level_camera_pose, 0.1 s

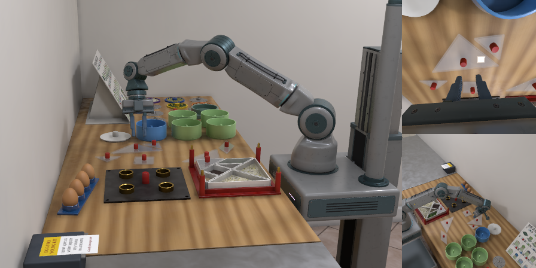R -213 540 1735, 8 93 -35, 98 0 21, 28. Base. Camera 609, 1 30 96, 100 -2 0
R447635684508593465598500521028 B500500500

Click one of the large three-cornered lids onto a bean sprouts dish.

R444639686508593464598500522028
